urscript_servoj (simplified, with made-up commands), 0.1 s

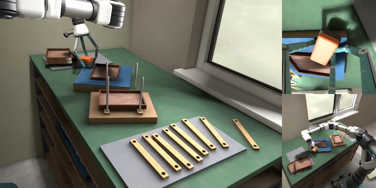R joints 76 60 -75 85 -108 108 -115, 498 -422 857, -23 -27 -93, 74 -67 1, 36, tips 0 -42 198, 8 14 194, -1 14 193. Torso joints 323. Base. Camera -722 -491 1290, 88 -16 -44, -14 -99 8
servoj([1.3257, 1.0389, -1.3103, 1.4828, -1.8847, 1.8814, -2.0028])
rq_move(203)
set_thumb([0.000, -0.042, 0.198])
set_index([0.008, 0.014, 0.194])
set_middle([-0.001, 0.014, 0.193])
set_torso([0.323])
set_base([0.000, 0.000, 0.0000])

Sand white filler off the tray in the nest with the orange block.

servoj([1.3298, 1.0118, -1.3105, 1.4639, -1.8883, 1.8919, -1.9944])
rq_move(225)
set_thumb([0.000, -0.004, 0.189])
set_index([-0.004, -0.004, 0.187])
set_middle([-0.001, -0.011, 0.188])
set_base([0.000, 0.000, 0.0002])
